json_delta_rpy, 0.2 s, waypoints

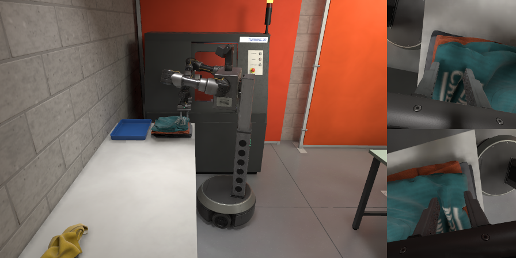R 431 -100 169, 0 0 -100, -97 -24 0, 40. L 383 110 168, 0 0 -100, 97 25 0, 40. Base. Camera -196 2080 934, 23 -89 -39, -97 -25 1

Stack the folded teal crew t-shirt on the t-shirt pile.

{"right": {"position": {"x": -12.0, "y": 3.1, "z": -29.2}, "rotation": {"roll": 0.5, "pitch": 0.0, "yaw": 0.0}}, "left": {"position": {"x": -10.2, "y": -9.7, "z": -30.1}, "rotation": {"roll": 0.0, "pitch": 0.0, "yaw": 0.1}}, "base": {"forward": 0.1, "left": 0.0, "turn_left": 0.0}}
